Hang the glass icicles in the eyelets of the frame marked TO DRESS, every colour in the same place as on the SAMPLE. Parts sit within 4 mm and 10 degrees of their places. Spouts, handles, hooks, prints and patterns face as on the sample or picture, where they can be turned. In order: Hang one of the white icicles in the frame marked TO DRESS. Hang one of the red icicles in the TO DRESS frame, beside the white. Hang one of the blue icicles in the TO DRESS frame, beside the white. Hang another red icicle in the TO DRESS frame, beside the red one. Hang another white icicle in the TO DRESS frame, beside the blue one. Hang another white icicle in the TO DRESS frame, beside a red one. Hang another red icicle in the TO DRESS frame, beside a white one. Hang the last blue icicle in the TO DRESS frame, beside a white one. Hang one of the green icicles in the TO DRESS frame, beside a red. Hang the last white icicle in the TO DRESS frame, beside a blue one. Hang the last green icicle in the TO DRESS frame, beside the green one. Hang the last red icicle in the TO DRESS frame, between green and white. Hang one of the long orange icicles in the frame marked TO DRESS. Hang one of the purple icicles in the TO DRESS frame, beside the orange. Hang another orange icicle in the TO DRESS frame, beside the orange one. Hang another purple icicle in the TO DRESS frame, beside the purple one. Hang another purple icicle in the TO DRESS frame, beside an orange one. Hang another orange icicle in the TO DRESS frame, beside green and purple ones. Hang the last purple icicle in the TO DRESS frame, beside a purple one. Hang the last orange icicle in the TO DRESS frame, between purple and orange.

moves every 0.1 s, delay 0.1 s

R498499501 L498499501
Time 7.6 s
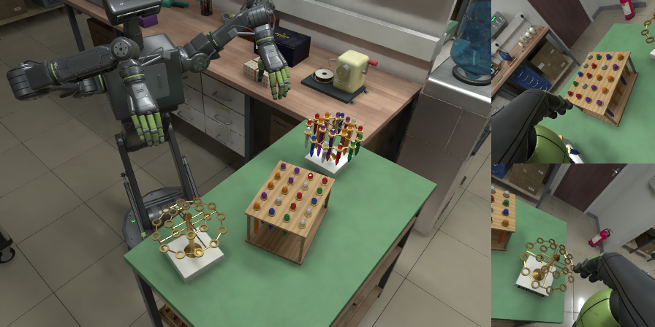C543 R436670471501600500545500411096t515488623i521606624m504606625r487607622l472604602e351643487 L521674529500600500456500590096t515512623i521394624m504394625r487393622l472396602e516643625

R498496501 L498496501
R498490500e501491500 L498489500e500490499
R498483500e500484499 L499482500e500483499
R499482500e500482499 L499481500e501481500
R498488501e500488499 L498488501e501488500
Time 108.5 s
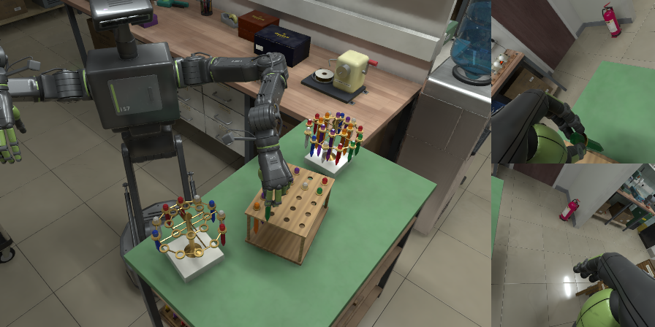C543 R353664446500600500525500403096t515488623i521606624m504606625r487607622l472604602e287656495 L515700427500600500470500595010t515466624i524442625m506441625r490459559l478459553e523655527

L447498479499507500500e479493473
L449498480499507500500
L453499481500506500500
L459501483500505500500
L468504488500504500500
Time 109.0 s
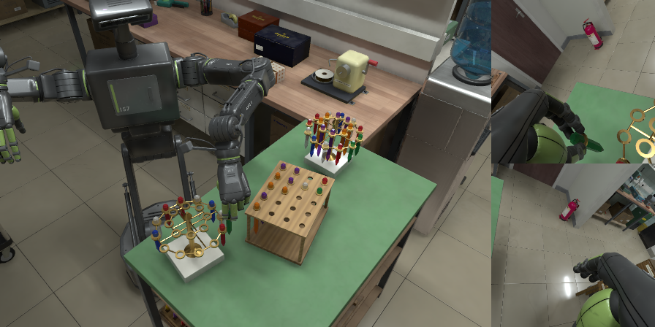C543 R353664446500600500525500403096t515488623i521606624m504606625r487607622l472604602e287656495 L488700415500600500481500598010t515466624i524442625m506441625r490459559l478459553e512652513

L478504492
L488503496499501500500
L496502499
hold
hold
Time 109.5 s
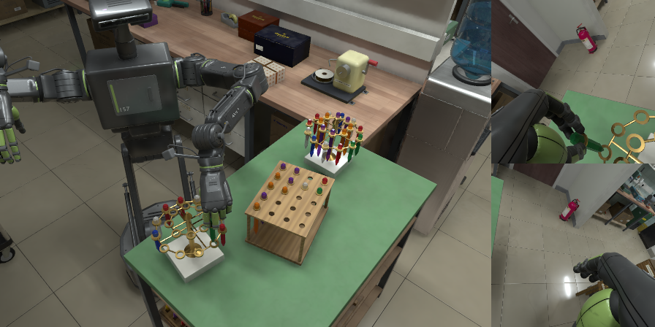C543 R353664446500600500525500403096t515488623i521606624m504606625r487607622l472604602e287656495 L479702412500600500485500599010t515466624i524442625m506441625r490459559l478459553e506653507

hold
hold
hold
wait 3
L502499503
L502500503
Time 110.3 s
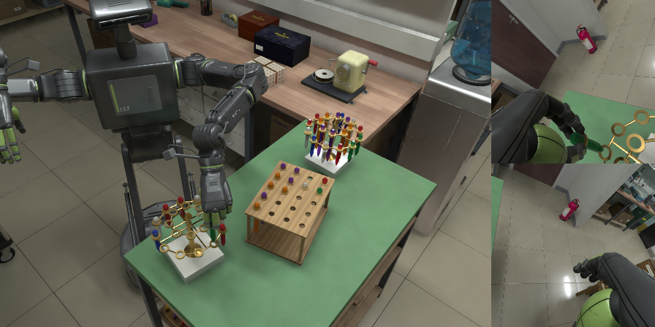C543 R353664446500600500525500403096t515488623i521606624m504606625r487607622l472604602e287656495 L479702412500600500485500599010t515466624i524442625m506441625r490459559l478459553e507653507

L501501502
L501502502e499499499
L501502503e499499499
L501503503e500501500
L501506502t500494498e500503499
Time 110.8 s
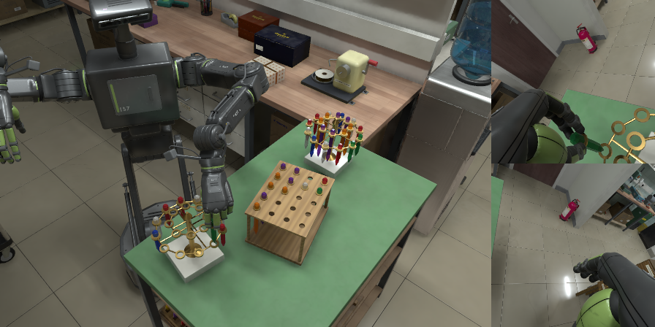C543 R353664446500600500525500403096t515488623i521606624m504606625r487607622l472604602e287656495 L479703412500600500485500599010t515466624i524442625m506441625r490459559l478459553e507653508

L501509502
L501514502
L501519502
L501524502
L501528502
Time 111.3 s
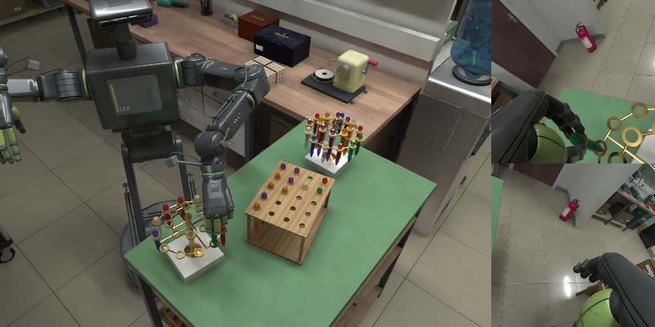C543 R353664446500600500525500403096t515488623i521606624m504606625r487607622l472604602e287656495 L480710412500600500485500599010t515466624i524442625m506441625r490459559l478459553e508656508

L500527502
L500522502e499508496
L500514503
L500508502t500495499i499503500
Lt500498500i500501500m500501500
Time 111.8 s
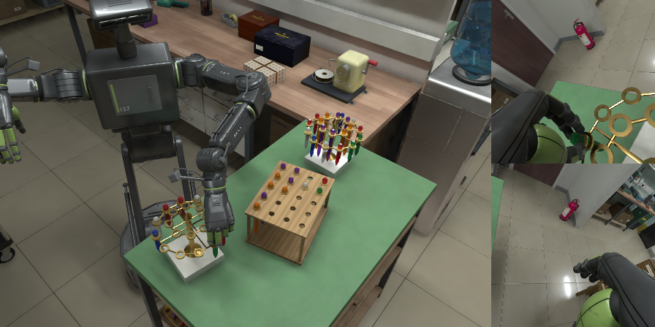C543 R353664446500600500525500403096t515488623i521606624m504606625r487607622l472604602e287656495 L479723413500600500485500599010t515466624i524442625m506441625r490459559l478459553e509661507

Lt500501500i500499500m500499500
Lt500503500i500497500m500497500
Lt500505500i500495500m500495500
Lt500505500i500493500m500495500r500500502l500500502
Lt500503500i500495500r500502503
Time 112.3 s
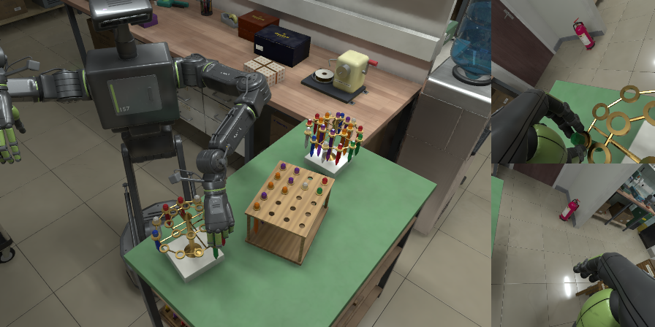C543 R353664446500600500525500403096t515488623i521606624m504606625r487607622l472604602e287656495 L480724413500600500485500599016t514469624i524439626m506438626r490459559l478459553e509661506

Lr500502504l501502503
Ll501502503
Lt501500500r500500502
Lr500500502l500500502
Ll500500502
hold
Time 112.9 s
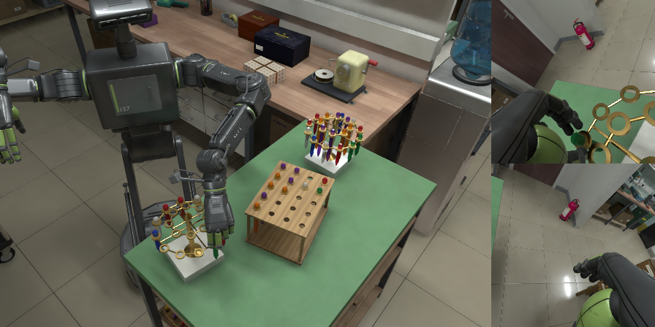C543 R353664446500600500525500403096t515488623i521606624m504606625r487607622l472604602e287656495 L480724413500600500485500599023t515472624i524434626m506434626r490461565l479461558e509661506

L500498502r500499501
L500492502
L501485502
L504478504
L508475507
L516481513500499500500
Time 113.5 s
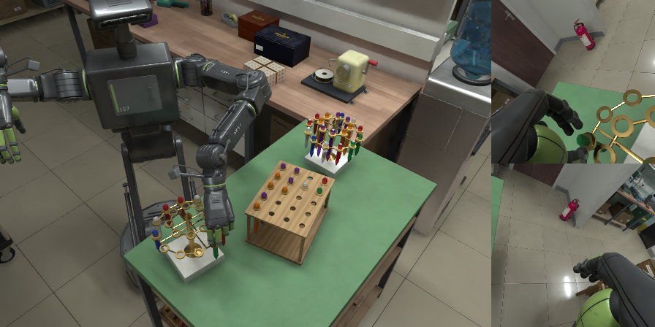C543 R353664446500600500525500403096t515488623i521606624m504606625r487607622l472604602e287656495 L480719413500600500485500599023t515472624i524434626m506434626r490460566l479461559e509659508

L524491520500498500500
L533497527500497501500e521497525
L539499532501496500500
L542499534500496500500
L542499534500496500500
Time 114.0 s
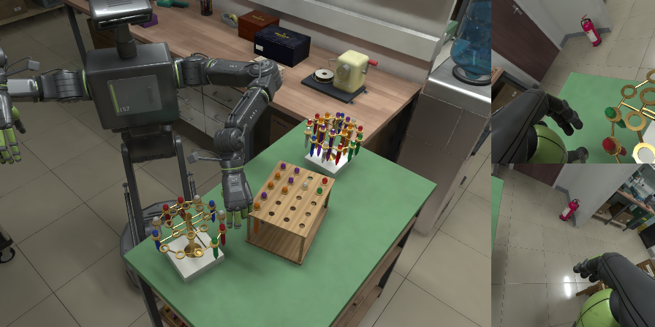C543 R353664446500600500525500403096t515488623i521606624m504606625r487607622l472604602e287656495 L494714424500600500480500598023t515472624i524434626m506434626r490460566l479461559e519657520

L541500534501496500500
L541500533501497500500e517505536
L541499532500497500500e515506536
L541499533500496500500e513508535
L541499534500496500500
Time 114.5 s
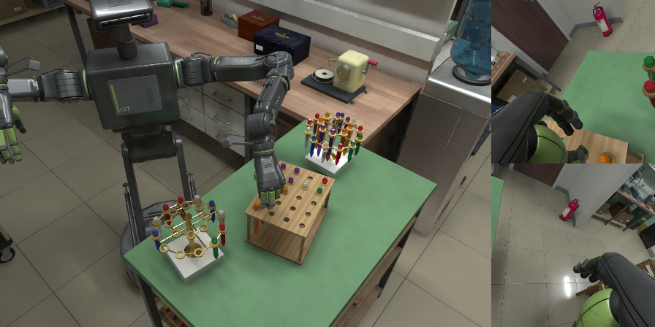C543 R353663446500600500525500403096t515488623i521606624m504606625r487607622l472604602e287656495 L517714441500600500474500596023t515472624i524434626m506434626r490460566l479461559e531660540

L540500534500496501500
L540502533500496500500
L539505532501496500500
L536508529501497500500
L530510524500498500500
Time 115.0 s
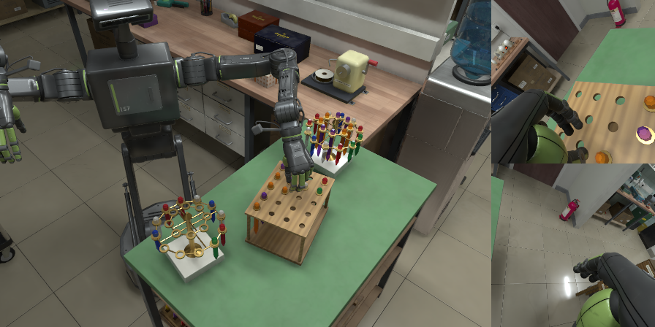C543 R353663446500600500525500403096t515488623i521606624m504606625r487607622l472604602e287656495 L539715459500600500466500594023t515472624i524434626m506434626r490460566l479461559e536668559

L520508517500498500500
L512505511
L505502505
hold
hold
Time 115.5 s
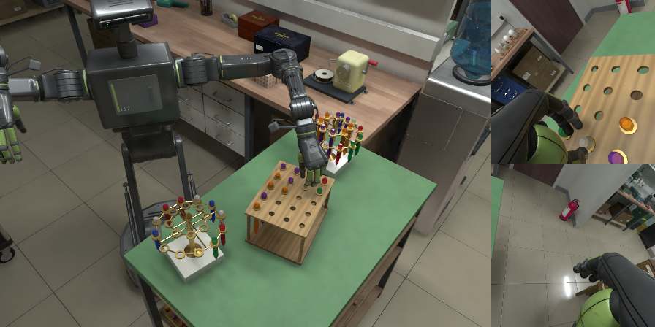C543 R353663446500600500525500403096t515488623i521606624m504606625r487607622l472604602e288656494 L550719467499600500464500593023t515472624i524434626m506434626r490460566l479461559e536672566

hold
hold
L498498500
L497498500
hold
hold
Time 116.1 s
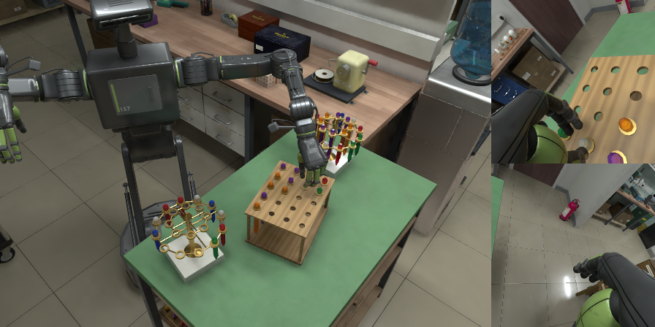C543 R353663446500600500525500403096t515488623i521606624m504606625r487607622l472604602e288656494 L550719467500600500464500593023t515472624i524434626m506434626r490460566l479461559e536671566

hold
L501503501
L502507502
L502510502
L501511501t500495500i500506500m501506500
L500510501
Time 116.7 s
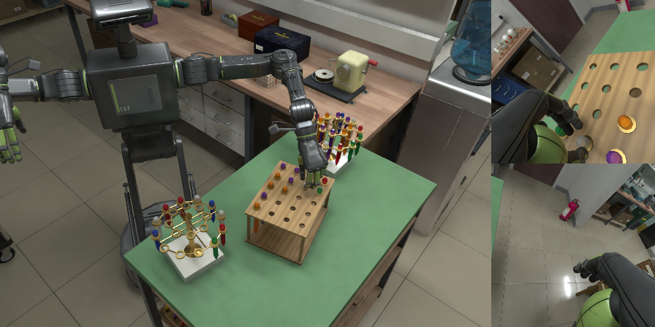C543 R353663446500600500525500403096t515488623i521606624m504606625r487607622l472604602e288656494 L550722467500600500464500593023t515472624i524434626m506434626r490460566l479461559e536672566

L500506501t500495500i500507500m500506500
L499502501t500495500i500507500m500506500
L499500501t499500500i500507500m500506500
Lt500499499i499503499m500501499
Lt500493498i499503498m500501498r500500499
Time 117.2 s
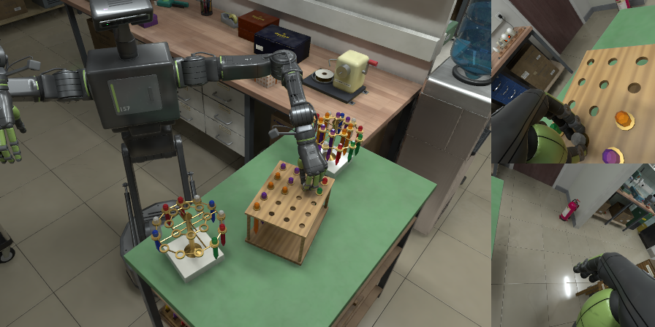C543 R353663446500600500525500403096t515488623i521606624m504606625r487607622l472604602e288656494 L550725467500600500464500593011t515468625i525442627m507442626r490460566l479461559e536673566

Lt501490497m500501498r500500497l500500498
Lt501491498
L499498501t501493498r500500497l501500497
L499491501i499504499r500500497
L499481501l501499498e499493500
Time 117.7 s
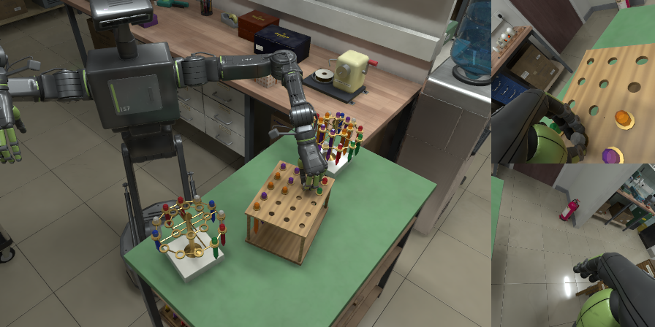C543 R353663446500600500525500403096t515488623i521606624m504606625r487607622l472604602e288656494 L551726467500600500464499593010t515467624i524442626m507442625r491460563l479461557e536673566

L499465501
L498451500r499499498l500499498
L495445499
L491446497
L483452492500501500500
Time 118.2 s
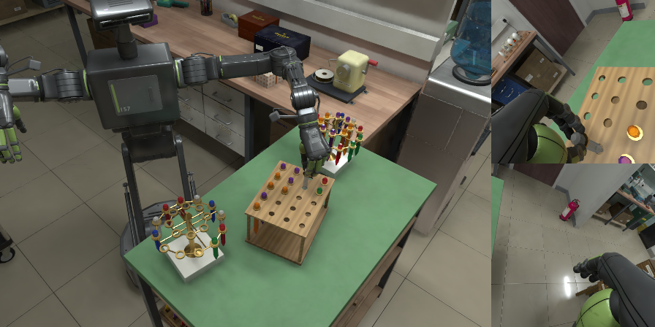C543 R353663446500600500525500403096t515488623i521606624m504606625r487607622l472604602e288656494 L550707466500600500464500593010t515467624i524442626m507442625r490459560l479460554e536668565

L474462487
L465475481500502499500
L457486477500503499500e494480477
L453494475500503500500t502494498m499503499r500499499
L450497474500503500500
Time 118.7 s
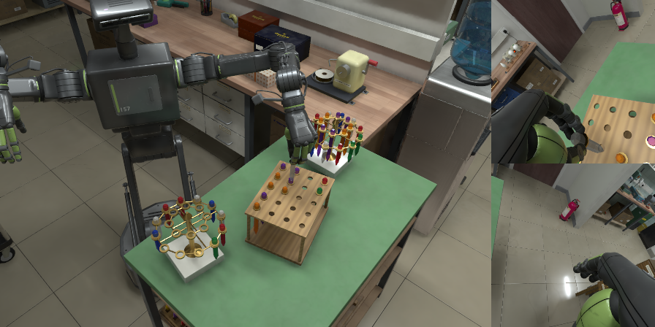C543 R353663446500600500525500403096t515488623i521606624m504606625r487607622l472604602e288656494 L535690458500600500466500594010t515467624i524442626m507442625r490459559l479460554e534659555

L450500473500503500500
L450499473500503500500
L451498473500503500500e485484467
L452498474e482484466
L451498474499502500500e479486465
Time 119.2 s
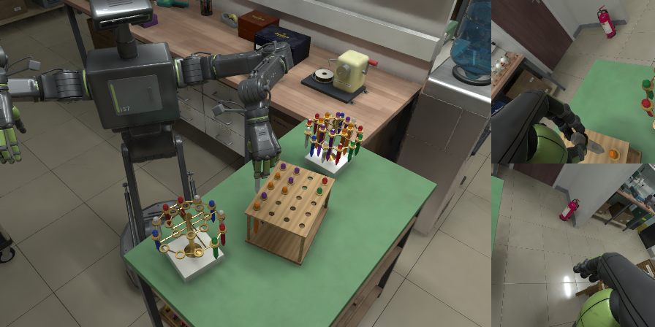C543 R353663446500600500525500403096t515488623i521606624m504606625r487607622l472604602e287656495 L508690443500600501472499596010t516467624i524442626m506442625r490458559l479460554e527651539

L452499474499503500500e477489465
L451498473499503500500e474490464
L452498473500503501500e472492464
L452499474500503500500e469494465
L451499474499503500500e466496465
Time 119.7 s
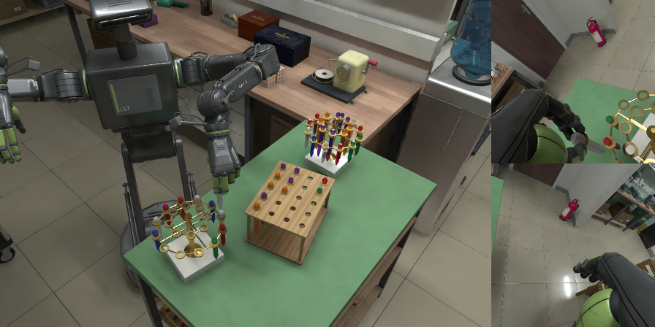C543 R353663446500600500525500403096t515488623i521606624m504606625r487607622l472604602e287656495 L481690428500600500477500597010t516467624i524442626m506442625r490458559l479460554e514645520

L452499474499503500500e464498467
L453498474499503500500e462499469
L456503477500502500500e462503471
L462509480500502500500e466507475
L471520484499502500500e475512480
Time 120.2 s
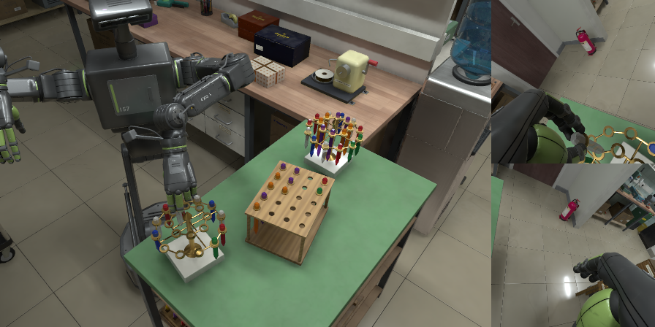C543 R352664446500600500525500403096t515488623i521606624m504606625r487607622l472604602e287656495 L455690414500600501482499598010t516467624i524442626m506442625r490458559l479460554e494644503

L480526489e484514485
L490524495e491512490
L497515499
L500506501
L500501502t500494499i499505498m500502500
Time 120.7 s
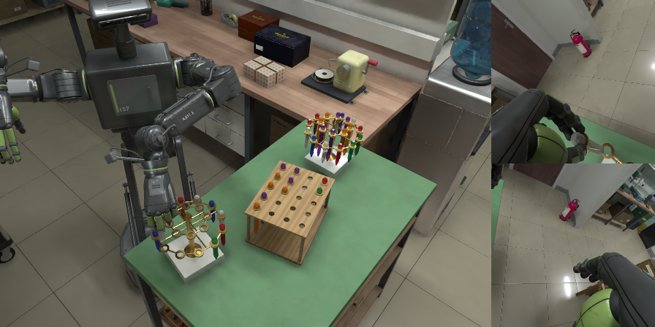C543 R353664446500600500525500403096t515488623i521606624m504606625r487607622l472604602e287656495 L445702408500600500483500599010t516467624i524442626m506442625r490458559l479460554e486649496

hold
hold
hold
hold
L503499502
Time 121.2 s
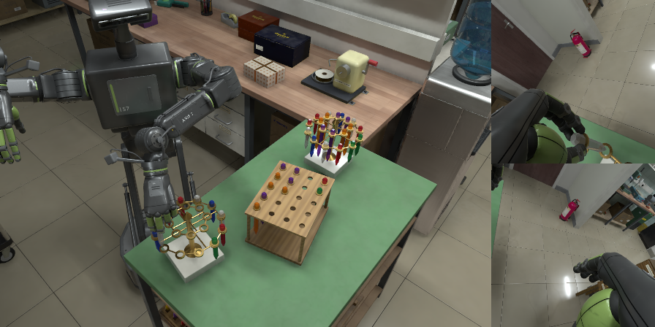C543 R352664446500600500525500403096t515488623i521606624m504606625r487607622l472604602e287656495 L445702408500600500484500599010t515468624i524443625m506442626r490458559l479460554e486650496

L504499502
hold
hold
hold
L500500501
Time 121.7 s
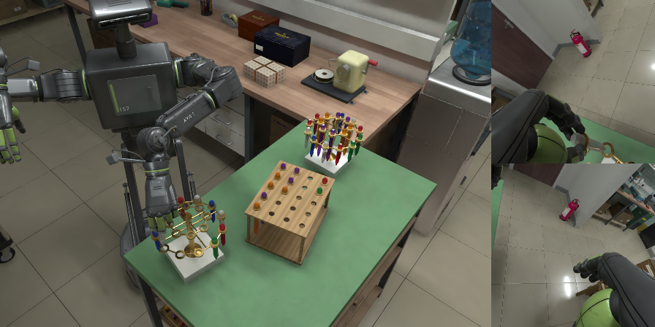C543 R353664446500600500525500403096t515488623i521606624m504606625r487607622l472604602e287656495 L445703408500600500483500599010t515468624i524443625m506442626r490458559l479460554e487650496

L500502501
L501504502
L501505502
L501506501
L501506501
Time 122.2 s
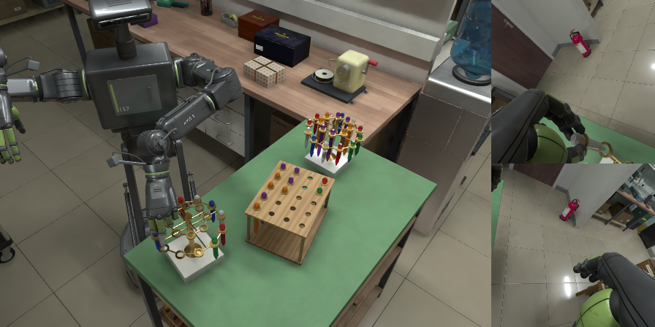C543 R353664446500600500525500403096t515488623i521606624m504606625r487607622l472604602e287656495 L445705408500600500484500599010t515468624i524443625m506442626r490458559l479460554e487651496

L501503502
L501500502
hold
hold
L501505502
L500512502
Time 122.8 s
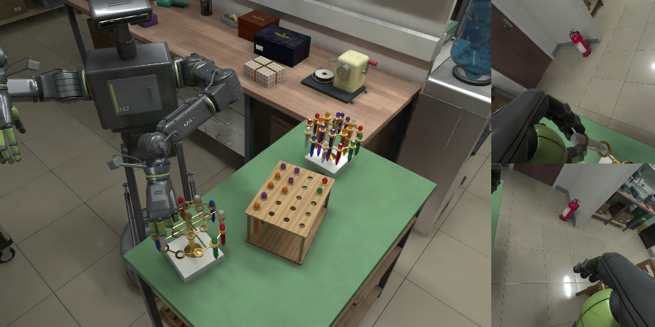C543 R353664446500600500525500403096t515488623i521606624m504606625r487607622l472604602e287656495 L445707408500600500483500599010t515468624i524443625m506442626r490458559l479460554e487652496

L500523501
L499529501e498512495
L499530502e498511496
L500524502
L501516502
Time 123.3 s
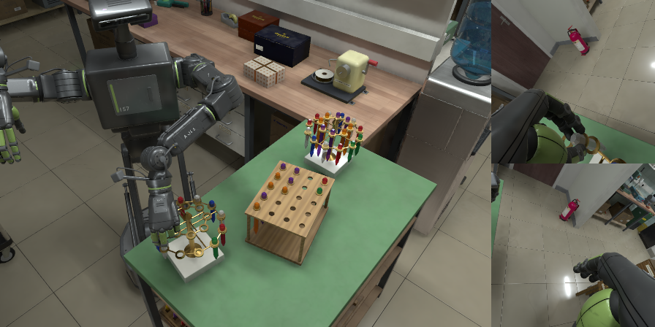C543 R353664446500600500525500403096t515488623i521606624m504606625r487607622l472604602e287656495 L445719408500600500484500599010t515468624i524443625m506442626r490458559l479460554e487656494

L500509502t501495499i499503499m500502499
L501503502t500498500i500501500m500501500
Lt500501500i500499500m500499500
Lt500503500i500497500m500496500
Lt500505500i500495500m500494500
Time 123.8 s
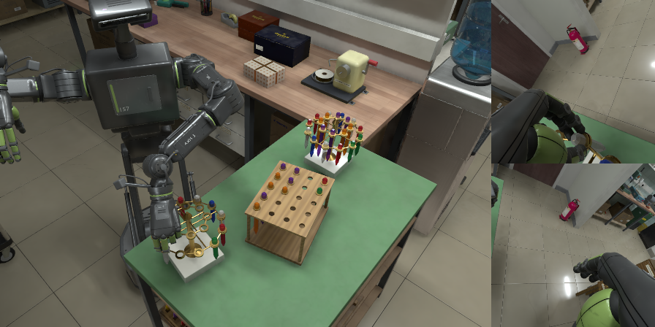C543 R353664446500600500525500403096t515488623i521606624m504606625r487607622l472604602e287656495 L445725409500600500484500599011t515468625i525442626m506442626r490458559l479460554e488659493

Lt500505500i500492500m500492500r500501503l500500502
Lt500502500i499494500m500495500r500501505l500502503
L500499501i499497500
Lr500500504l501501503
Lr500500502
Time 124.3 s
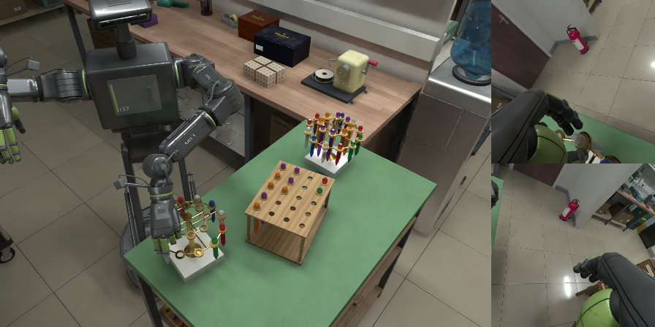C543 R353664446500600500525500403096t515488623i521606624m504606625r487607622l472604602e287656495 L445724409500600500484500599024t515473625i524434626m506434626r490460563l479461557e488659493

Lt500499500r500500502
Ll500500501
hold
L501497502
L501491502t500501500
L502483502
L505472503
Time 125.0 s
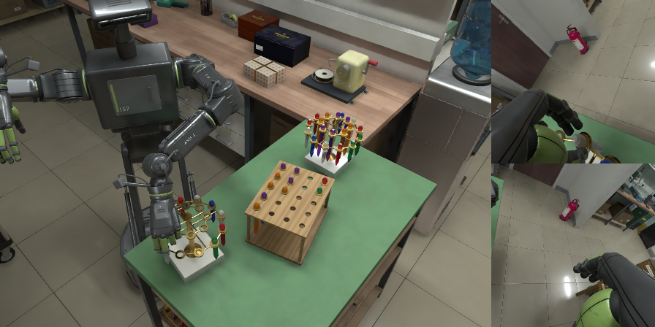C543 R353664446500600500525500403096t515488623i521606624m504606625r487607622l472604602e287656495 L445723409500600500484500599023t515472625i524434626m506434626r490460566l479461559e488659493

L510464506
L520469511500498500500e513484512
L531479516500497500500e521486517
L542490520500496500500e530492522
L548496523500496500500e534498524
